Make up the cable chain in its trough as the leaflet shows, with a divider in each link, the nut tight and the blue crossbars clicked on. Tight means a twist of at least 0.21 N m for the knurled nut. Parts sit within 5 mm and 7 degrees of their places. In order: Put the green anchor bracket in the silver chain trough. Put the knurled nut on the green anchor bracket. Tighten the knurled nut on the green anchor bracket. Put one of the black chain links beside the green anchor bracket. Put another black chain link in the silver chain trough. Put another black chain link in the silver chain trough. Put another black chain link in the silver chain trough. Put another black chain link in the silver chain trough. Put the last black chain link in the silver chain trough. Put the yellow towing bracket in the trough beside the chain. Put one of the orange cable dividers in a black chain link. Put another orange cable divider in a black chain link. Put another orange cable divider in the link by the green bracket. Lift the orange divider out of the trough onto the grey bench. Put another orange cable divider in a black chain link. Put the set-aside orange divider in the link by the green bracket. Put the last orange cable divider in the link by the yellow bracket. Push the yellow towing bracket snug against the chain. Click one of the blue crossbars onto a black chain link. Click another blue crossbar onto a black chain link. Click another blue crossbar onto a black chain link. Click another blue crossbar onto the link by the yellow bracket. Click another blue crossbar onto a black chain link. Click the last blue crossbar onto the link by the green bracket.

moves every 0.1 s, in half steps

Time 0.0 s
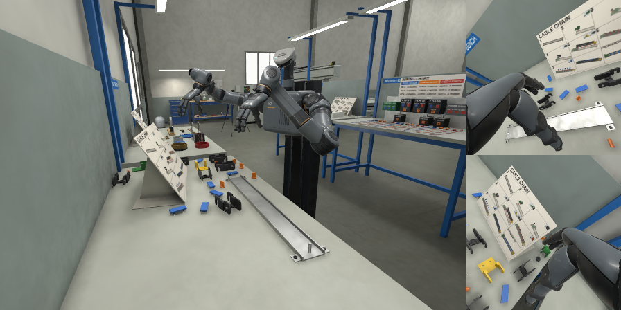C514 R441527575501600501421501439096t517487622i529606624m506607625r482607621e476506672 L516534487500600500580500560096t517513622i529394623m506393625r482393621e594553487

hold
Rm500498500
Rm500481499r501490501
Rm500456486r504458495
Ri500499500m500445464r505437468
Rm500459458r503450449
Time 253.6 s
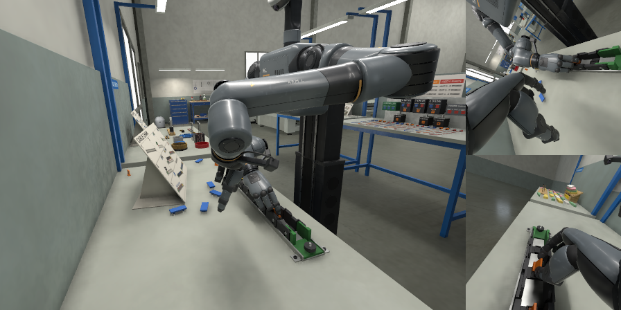C514 R530593419540592494509490401006t517531623i525562624m506544569r487541561e500544533 L495559382474595513478508403054t517501623i528406625m506456575r487460566e582492368

R494498499499496496500
R492500498t501502500
R493500500501498497500
R495500503498500504500t501503499i500497499
R500500507494502516500
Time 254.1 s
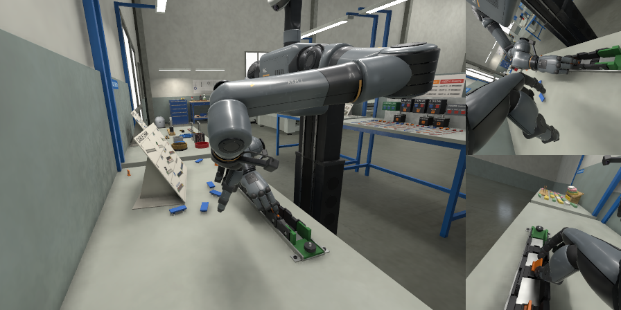C514 R529593419539592494511489401005t517532623i525562624m506544569r487541561e498543533 L495559382474595513478508403054t517501623i528406625m506456575r487460566e582492368

R507498510490506528500
R508498512488508535500
R510498510486508536500
R510500510488508535500
R508500509488508532500
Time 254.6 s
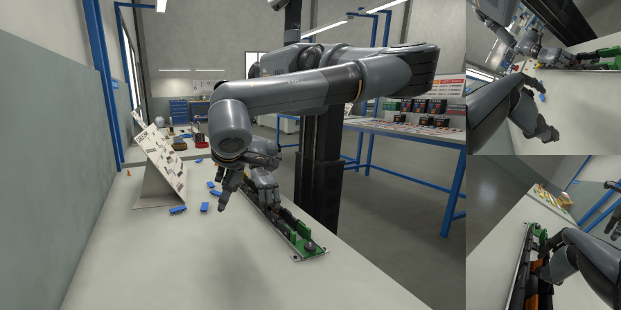C514 R530593421507598481510481402005t517532623i525562624m506544569r487541561e509549540 L495559382474595513478508403054t517501623i528406625m506456575r487460566e582492368

R508500509490506528500
R508502509495504525500
R506502501508502519500
R505504494522502514500
R507504488525500512500
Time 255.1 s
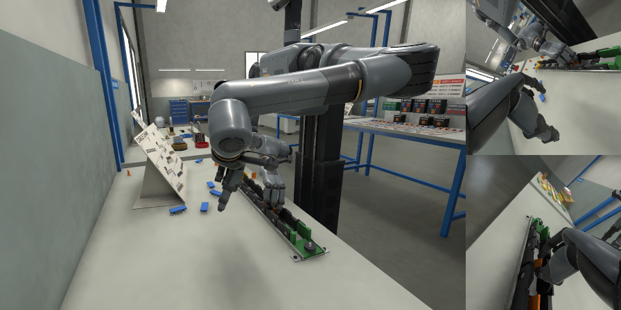C514 R531593421488598488511489401006t517531623i525563624m506544569r487541561e516551539 L495559382474595513478508403054t517501623i528406625m506456575r487460566e582492368

R505504489522500507500
R503502493512500504500
hold
hold
hold
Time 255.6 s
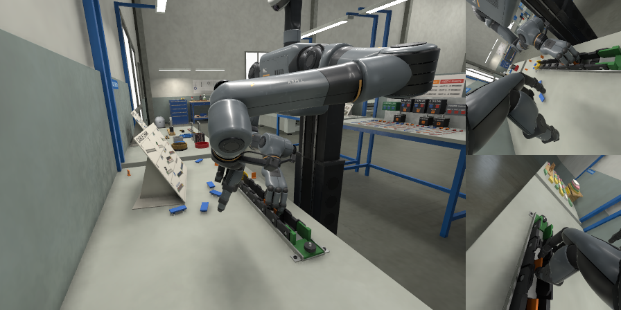C514 R532593421485599495511497401007t516531623i525563624m506544569r487541561e516550533 L495559382474596513478508403054t517501623i528406625m506456575r487460566e582492368

Rt501502500i500497500
Rt500501500i500499500
Rt500499500i500501500
Rt500499500
Rt500498500i500502500
Rt500497500i500503500
Rt500494500i500505500m500500502r500500502
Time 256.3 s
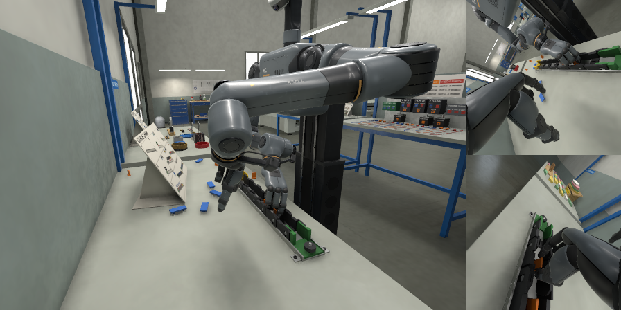C514 R532594421485599495511497401010t516528623i525566625m506544569r487541561e516550533 L495559382474595513478508403054t517501623i528406625m506456575r487460566e582492368

Rt501495500m500500504r500499504
Ri500502500m500500504r500499504
Rm500500503r500500504
Rm500500502
hold
Rm500500501
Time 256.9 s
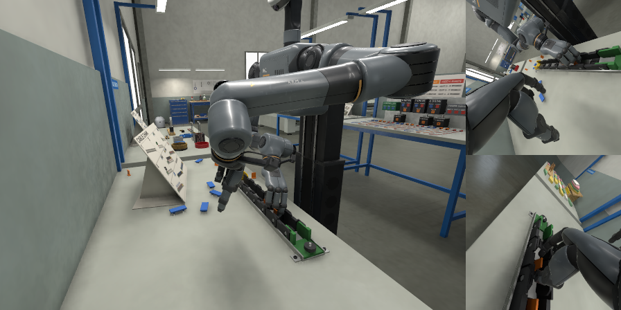C514 R532594420485599495511497401017t517523623i526570625m506544575r487541566e516550533 L495559382474595513478508403054t517501623i528406625m506456575r487460566e582492368

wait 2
R501498502t500495500i500505500
Rt500494500
R500496500
R500492500t500498500
R500478500
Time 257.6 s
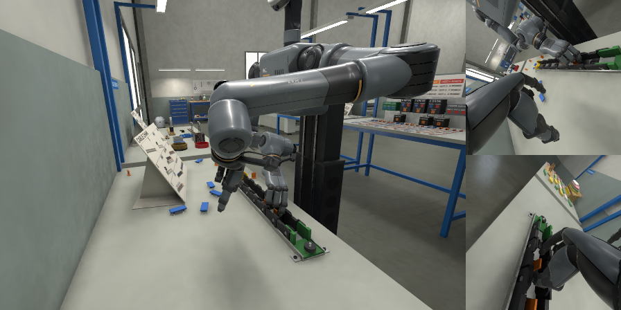C514 R532592421485599495511497401025t517518623i526575625m506544575r487541566e516550533 L495559382474595513478508403054t517501623i528406625m506456575r487460566e582492368

R497462502
R479450512497498499500
R456448525494496499500
R425458546496494498500
R403470563496492498500
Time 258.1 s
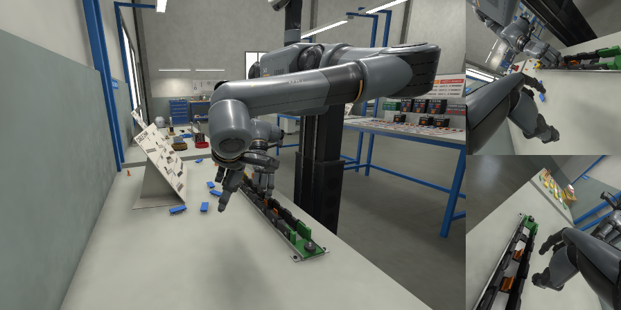C514 R520580428487599491515493401025t517517623i526575625m506544575r487541566e509549539 L495559382473595514478508403054t517501623i528406625m506456575r487460566e582492368

R395474573498494497500e434472584
R396476578
R401474579507504496500
R407472584511510495500
R412470588515514494500
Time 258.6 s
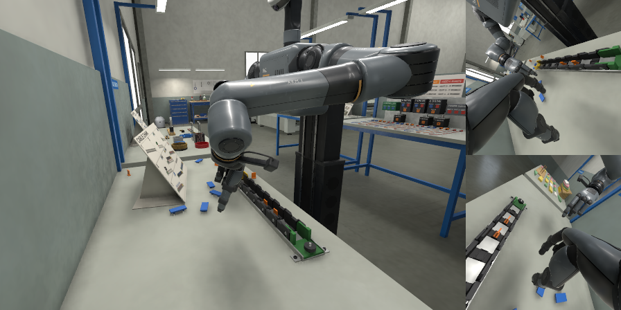C514 R492572450490599496512497401025t517517623i526575625m506544575r487541566e495539561 L495559382473595514478508403054t517501623i528406625m506456575r487460566e582492368

R416468591520520494500
R421468594525526490500
R425470597529532490500
R428470600531538489500
R430472603534542486500
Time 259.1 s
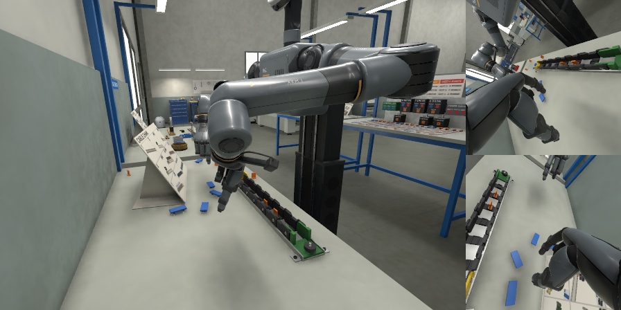C514 R472563478502598521484521404025t517517623i526575625m506544575r487541566e489528576 L495559382474595514478508403054t517501623i528406625m506456575r487460566e582492368

R434478605538546484500
R432484606538550484500
R432492606538552481500
R439500599536550483500
R456504571527538486500
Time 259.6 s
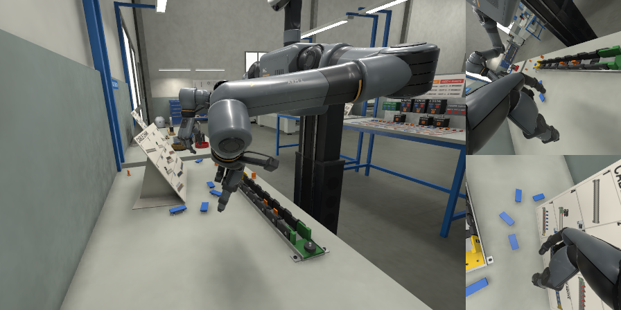C514 R456559506531584545451554431025t517517623i526575625m506544575r487541566e486519583 L495559382474595513478508403054t517501623i528406625m506456575r487460566e582492368

R476506540516522492500
R490504517
hold
hold
hold
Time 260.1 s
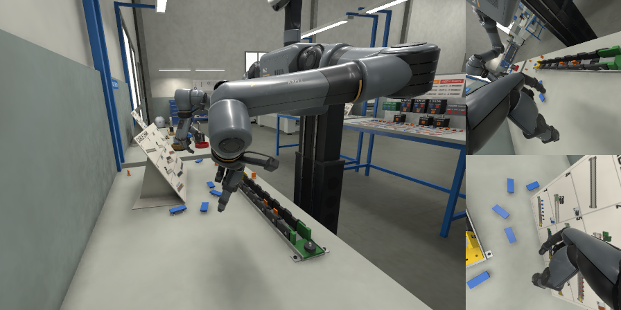C514 R454559510536581546449558437025t517517623i526575625m506544575r487541566e485518584 L495559382474595513478508403054t517501623i528406625m506456575r487460566e582492368

L500496500t500493500i499506500
L500494500t500487500i499512500
Lt500487500i499512500
Lt500488500i499512500
Lt501496500i500504500
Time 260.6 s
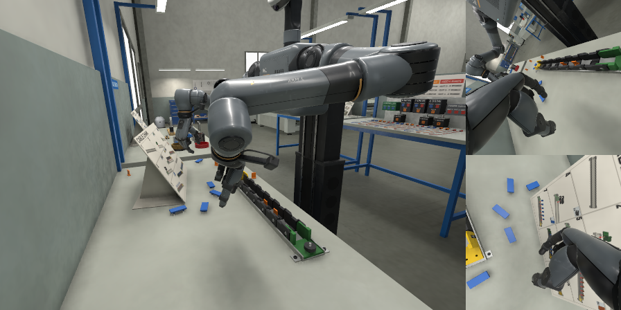C514 R454559510536581546449558437025t517517623i526575625m506544575r487541566e485518584 L495559382474595513478508403031t517486623i526422625m506456575r487460566e582491368

Lt501489499i499511499m500500498r500500498
Lt500499500i500503500m500500501r500500501
L499502506t500499500m500500501r500500501
L495512518503500498500m500500501
L490528538505502494500
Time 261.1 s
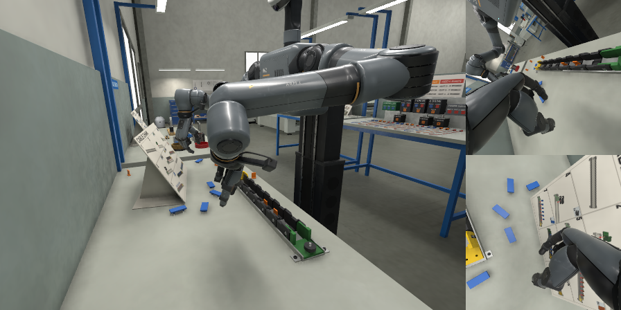C514 R454559510536581546449558437025t517517623i526575625m506544575r487541566e485518584 L495561385475596515478510403025t517483623i526425625m506456575r487460567e581492368

L482540563506504491500
L476548589508504490500e464548507
L472554616511508488500e449552510
L471554643510512486500e435558518
L472548669507518486500e424562527
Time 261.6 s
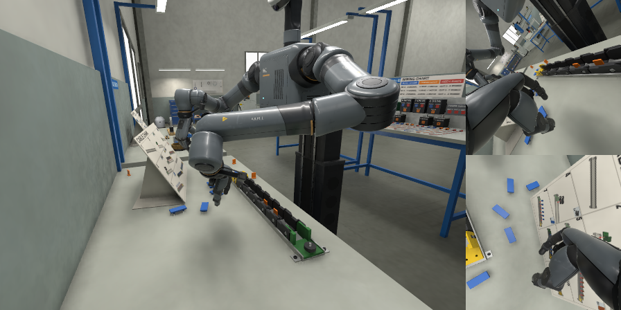C514 R454559510535581547449558437025t517517623i526575625m506544575r487541566e485518584 L488575416489596525472521406025t517483623i526425625m506456575r487460567e569507371

L478538692505524487500e411562536
L491528704501528487500e402554545
R499500503500502500500 L507516710496532491500e396544554
L527504707492536496500e396532564
L548498695490538500500e397522570
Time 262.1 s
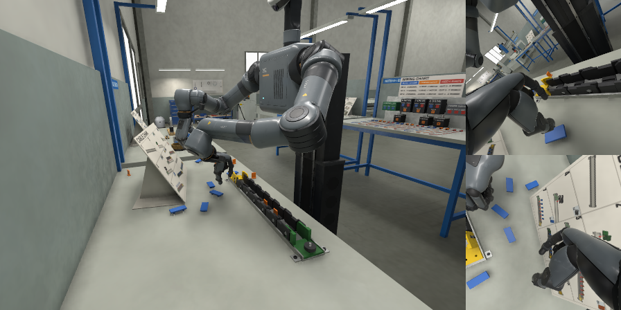C514 R454559510536581546448559438025t517517623i526575625m506544575r487541566e485518584 L491580472506597522447522418025t517483623i526425625m506456575r487460567e541521386

R502500499 L565496674488538503500e404510575
L578498650486536505500e412502577
L583498622486534507500e422494574
L583502594487532509500e436488570
L576504569488528511500e449486561
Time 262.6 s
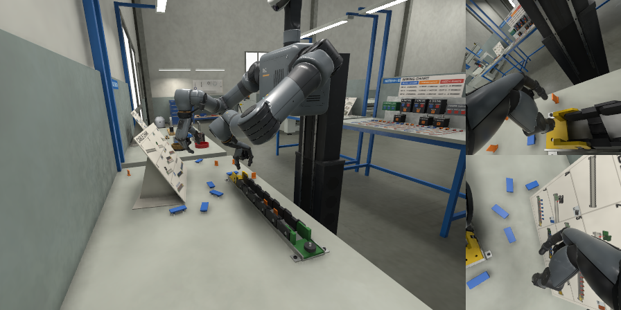C514 R454559510536581546448559438025t517517623i526575625m506544575r487541566e485518584 L513581506505600506421507439025t517483623i526425625m506456575r487460567e517520407

L565506546490522510500e462488550
L551506528493516507500e474490537
L533502516495510503500e484492523
L514500507
hold
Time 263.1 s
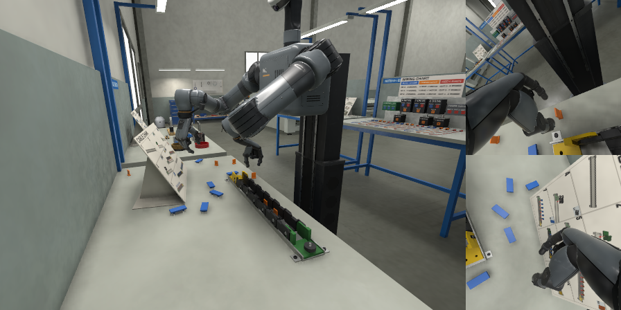C514 R454559510536581546448559438025t517517623i526575625m506544575r487541566e485518584 L522582512500600500415500447025t517483623i526425625m506456575r487460567e510518416

L500500500
hold
hold
L503522498t500499500i500501500
L505544497499502503500t500493500i499507499m500500499r500500499
L503546498t500498500i500502500m500500499r500499500
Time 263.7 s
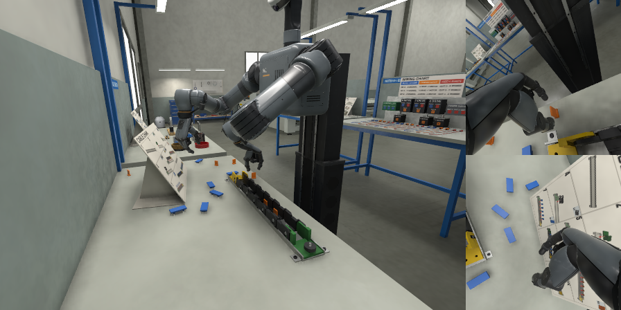C514 R454559510536581546448559438025t517517623i526575625m506544575r487541566e485518584 L523588512499600500415499448020t517479623i526429625m506456575r487460567e511520416

L502540499500500500500t500496500i500504500
L501528497t501487497i499512497m500500498r500500498
L499514498t500498500i500503500m500500501r500501500
L500506500t499503501i500496501
Li501492502r500500501
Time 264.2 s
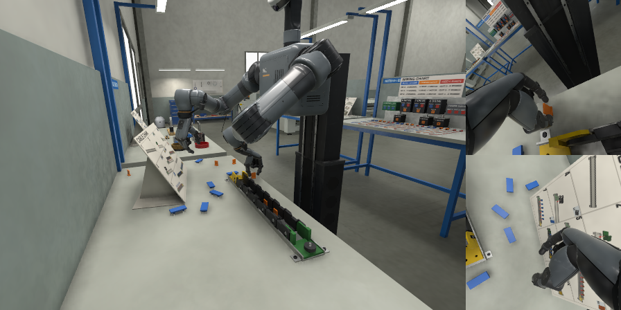C514 R454559510536581546448559438025t517517623i526575625m506544575r487541566e485518584 L523593511500600500415500448016t517476623i526431625m506456575r487460567e513522417

hold
Li500499500
Lt500495500i500504500
L498500501500506500500t500493500i499506500
L498498504500512500500i499506500
Lt500495500i499506500
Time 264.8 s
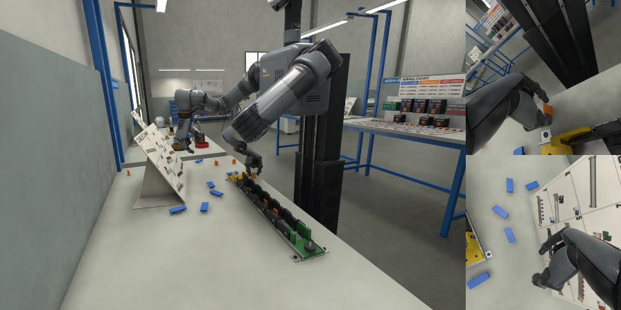C514 R454559510536581546448559438025t517517623i526575625m506544575r487541566e485518584 L523593512500600500412500452011t517472624i525434625m506456575r487460567e512522419

Lt500495500i499506500
Lt500495500
Lt501497499i500504498m500500499
Lt501493498i499508497m500500497r500500498
Lt502489497i499511496r500500497
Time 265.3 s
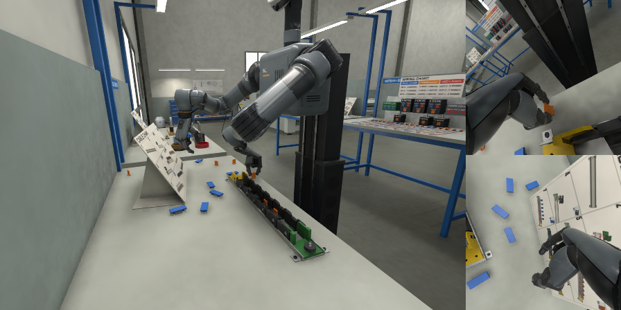C514 R454559510536581546448559438025t517517623i526575625m506544575r487541566e485518584 L523593512500600500412500452007t516470624i525438625m506456574r487460566e512522419

Lm500500497r500500497
Lt502489497i499511497m500500497r500500497
L500500500m500500497r500500497
Lm500500497r500500497
hold
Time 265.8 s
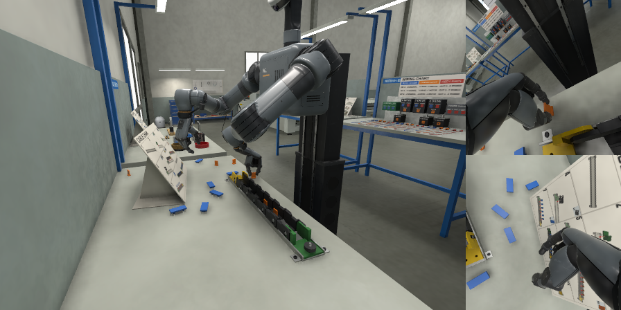C514 R454559510536581546448559438025t517517623i526575625m506544575r487541566e485518584 L522593512500600500412500452006t516469624i525438625m506456569r487460561e512522419

Lm500500497r500500497
hold
R498498501 Lm500500497r500499498
R489488502
R477478506
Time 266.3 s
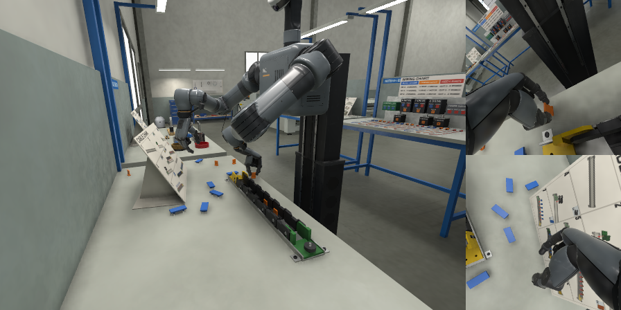C514 R454559510536581546448559438025t517517623i526575625m506544575r487541566e485518584 L522593512500600500412500452006t516469624i525438625m506456565r487459558e512522419

R468478510 Lm500499498r500499499
R465482509
R477488506
hold
R500500500
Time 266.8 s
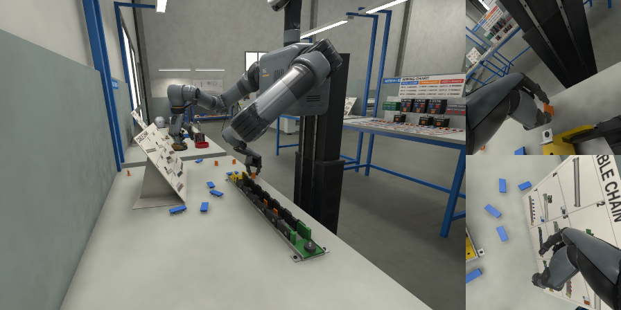C514 R447554512536581546448559438025t517517623i526575625m506544575r487541566e483516583 L522593512500600500412500452006t516469624i525438625m506455563r487458557e512522419

hold
L500494500
L500468500t503492498i499509497r500499499
L500438500t503493498i499508497r500499500
L500424500t503494499i499507498m500500501
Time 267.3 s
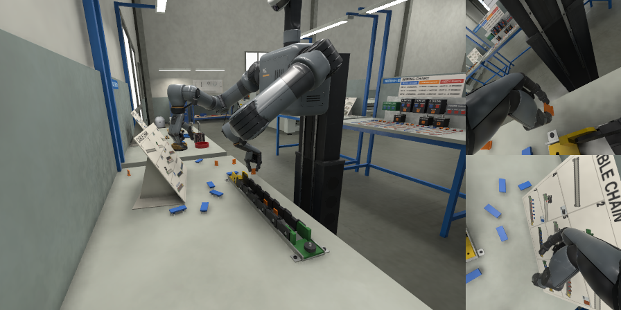C514 R447554512536581546448558438025t517517623i526575625m506544575r487541566e483516583 L522586512500600500412500452007t516470624i525438625m506455563r486457556e510519418

L500428500t502494499m500500502r500501501
L500456500t502494499i500506499m500501503r500501502
hold
Li499505498m500500502r500500502
Lt501495499
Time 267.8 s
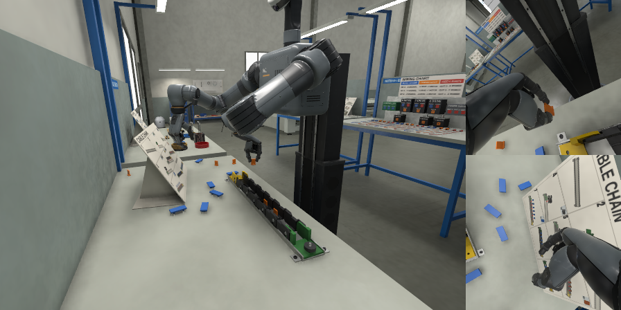C514 R447554512536581546448558438025t517517623i526575625m506544575r487541566e483516583 L522576512500600500412500452007t517470624i525438625m506456566r487458559e509516417

Lm500500501r500501501
L501496502m500500501r500501501
L500490510502498499500
L496480519502494499500m500500501r500500501e504510509
L492468527502488499500e508518512
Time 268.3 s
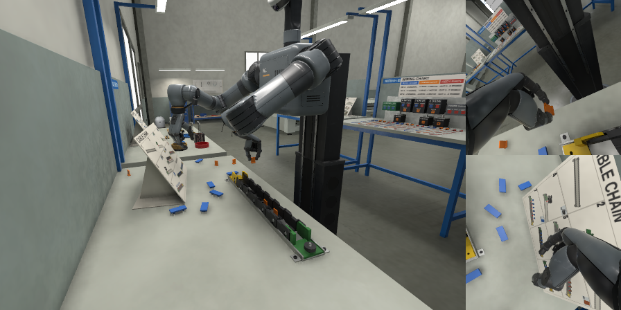C514 R447554512536581546448558438025t517517623i526575625m506544575r487541566e483516583 L522573514500600500413500450007t517471624i525438625m506456568r487459560e509517418

L488458532503484498500e511522512
L480448531505480497500e513524513
L466442525506474498500e516524506
L450438512506468498500e522526497
L434438492506460498500e532530483
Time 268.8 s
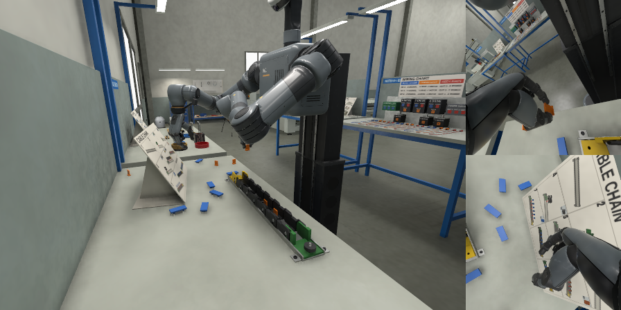C514 R447554512536581546448558438025t517517623i526575625m506544575r487541566e483516583 L514559521502600505426505432007t517471624i525438625m506456568r487459561e513523420

L421448462509450499500e546534464
L414466430510444500500e567540445
L420486404508444502500e584540438
L439506392506446501500e597538439
L459520390506452501500e607534447
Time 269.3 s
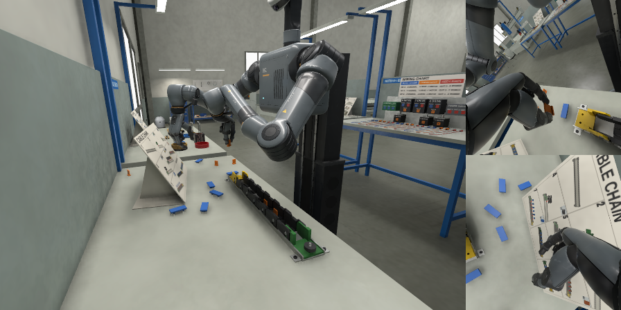C514 R447554512536581546448558438025t517517623i526575625m506544575r487541566e483516583 L492551502497599513469512406007t517471624i525438625m506456568r487459561e533534406

L474528394505458504500e612530455
L487534395505460504500e617524466
L498536397504464502500e620518477
L509538400502466503500e619510487
L516538402502468503500e619504494
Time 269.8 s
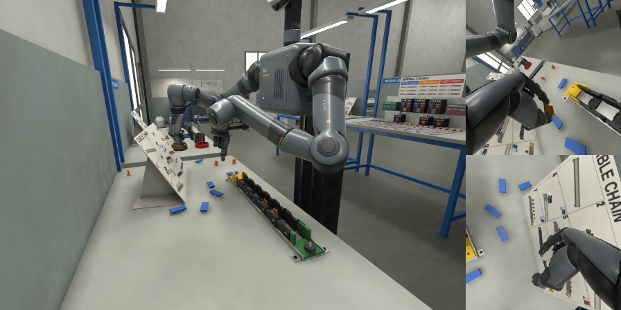C514 R447554512536581546448558438025t517517623i526575625m506544575r487541566e483516583 L489560473489598516506517402007t517471624i525438625m506456568r487459561e565540397

L524538404502470503500e616498504
L530538409502474503500e612492511
L537536412502474503500t500495499i500504499e607488519
L543534413502476503500e603482524
L546532415501478502500e595478530
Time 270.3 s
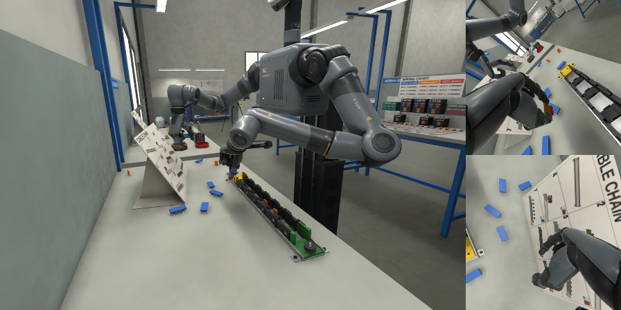C514 R447554512536581546448559438025t517517623i526575625m506544575r487541566e483516583 L497570447482597516531520407007t516471624i525437625m506456568r487459561e597537401

L552528416501478502500e590472536
L559526419501480504500e585470539
L563524421501482504500e579468541
L567520423501482502500e569468541
L570516426501484502500e561466541
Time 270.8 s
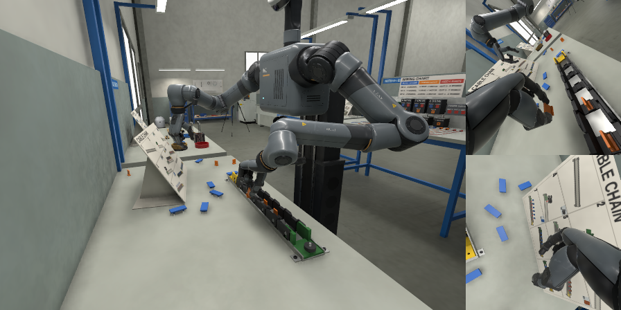C514 R447554512536581546448558438025t517517623i526575625m506544575r487541566e483516583 L513576425476596513547523415007t516470624i525437625m506456568r487459561e619529412

L569512431501486502500e551468540
L566508436501486502500
L559504445501488502500
L555502453501492502500
L548500460501494502500
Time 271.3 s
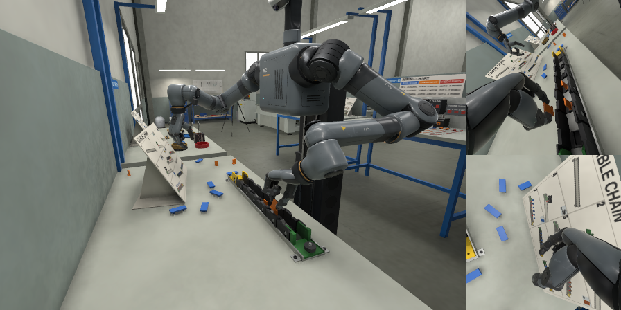C514 R447554512536581546448558438025t517517623i526575625m506544575r487541566e483516583 L531578408472595512556526421007t516470624i525437625m506456568r487459561e631521422

L537498470500494500500
L527498479500496500500
L518500488
L508500494
hold
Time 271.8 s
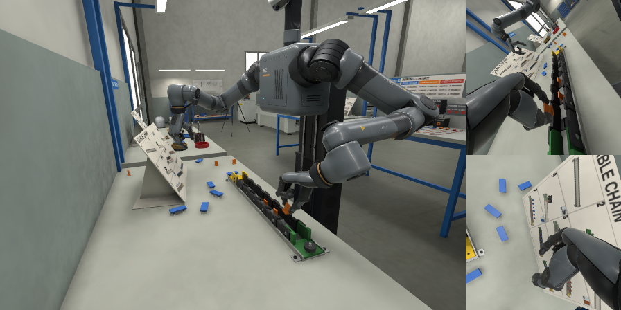C514 R447554512536581546448558438025t517517623i526575625m506544575r487541566e483516583 L538578403471595511558526423007t516470624i525437625m506456568r487459561e633518424

hold
L497506502
L493514504
L495522503
L498528501
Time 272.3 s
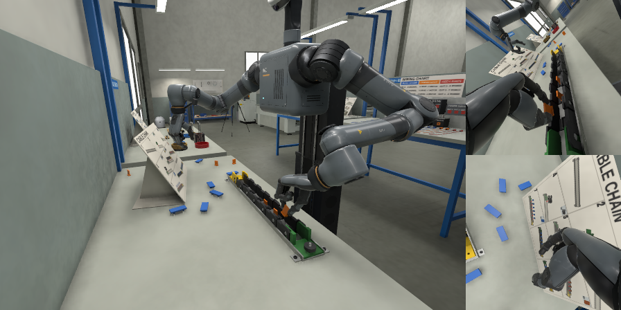C514 R447554512536581546448558438025t517517623i526575625m506544575r487541566e483516583 L537581403472595511558526423007t516470624i525437625m506456568r487459561e632519424

L500532500
L502532499
L501520502
hold
hold
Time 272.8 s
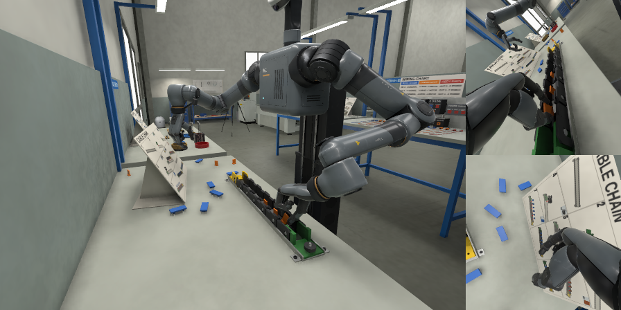C514 R447554512536581546448558438025t517517623i526575625m506544575r487541566e483516583 L537587403472595511558526423007t516470624i525437625m506456568r487459561e631521424

hold
L502498499498502501500
L504498499497502499500
L504500499
L503504501
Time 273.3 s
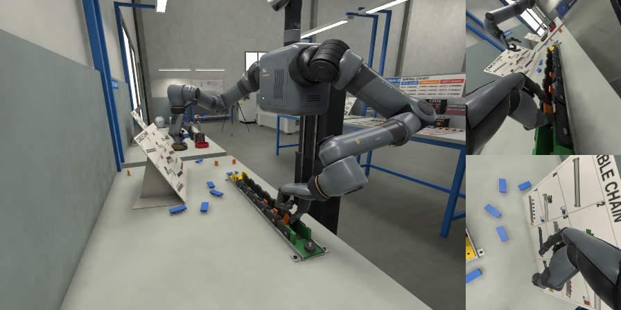C514 R447554512536581546448558438025t517517623i526575625m506544575r487541566e483516583 L537587403472595510558525422007t516470624i525437625m506456568r487459561e631521424

L502506499
L500508500
L500506500
L500504500
L500504500
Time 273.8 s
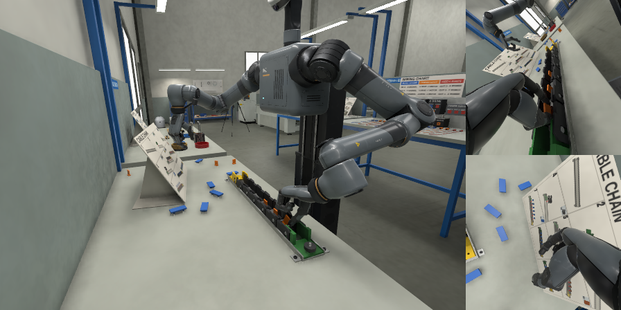C514 R447554512536581546448558438025t517517623i526575625m506544575r487541566e483516583 L538589403472595510558525422007t516470624i525437625m506456568r487459561e631521424

L500504500
hold
L500504500
hold
L500498500
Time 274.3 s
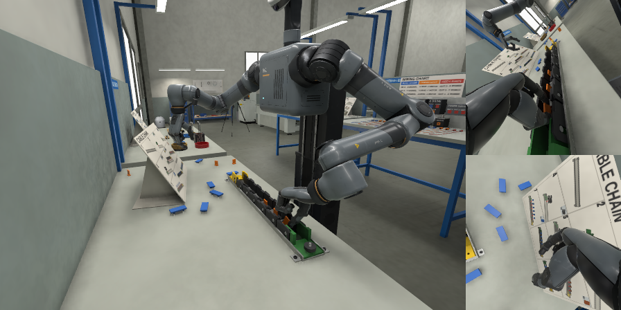C514 R447554512536581546448558438025t517517623i526575625m506544575r487541566e483516583 L537589403472595510558525422007t516470624i525437625m506456568r487459561e631522424

hold
Lt503495499
hold
hold
hold
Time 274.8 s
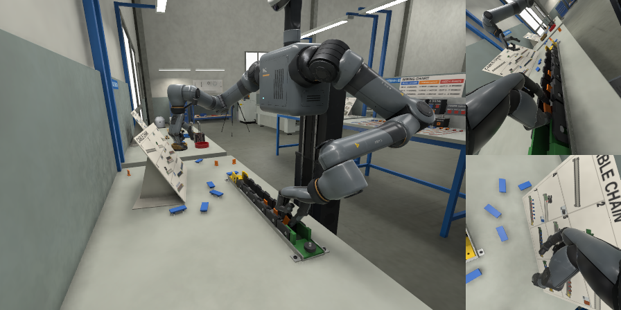C514 R447554512536581546448558438025t517517623i526575625m506544575r487541566e483516583 L537589403472595510558525422007t517470624i525437625m506456568r487459561e631521424

L503500501
L507500503501502502500
L511500502
L513500501499502503500
L512502499
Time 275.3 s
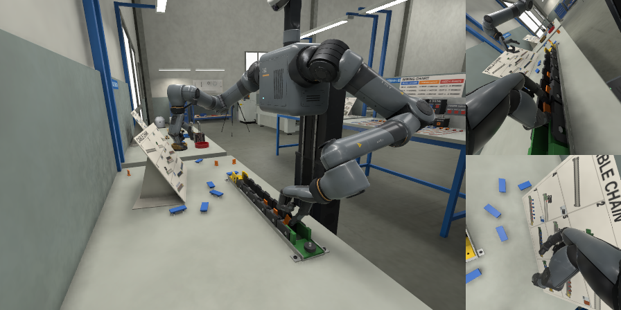C514 R446555512536581546448559438025t517517623i526575625m506544575r487541566e483516583 L539589403470595511556526421006t515469623i525436625m506456568r487459561e631521425

L509504496502500499500
L508504494503500493500
L503504491506502484500
L499504488510506472500
L495504486512508465500
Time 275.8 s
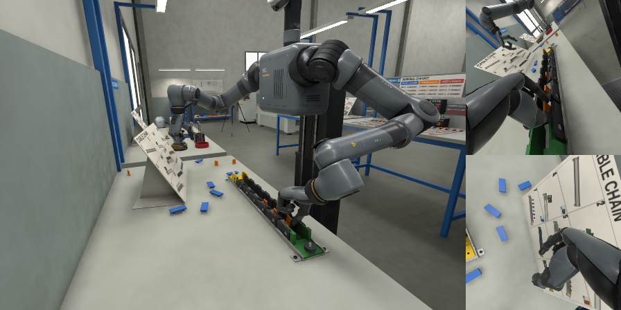C514 R447554512536581546448558438025t517517623i526575625m506544575r487541566e483516583 L539589402486598516557521420005t516467623i525435626m506456568r487459561e629521418

L491504487512506465500
L490502490512506468500
L493500490510506472500
L492500496498504479500
L492500503485502486500
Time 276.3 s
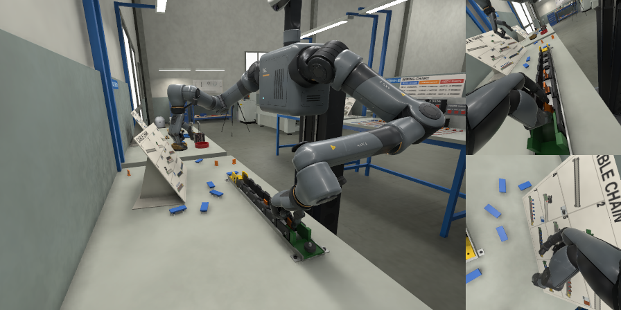C514 R447554512536581546448558438025t517517623i526575625m506544575r487541566e483516583 L538590400513597521557510418007t518469624i525436625m506456568r487459561e620522404

L495502506477500487500
L497504509473500489500
L498504508482500495500
L498502504
hold
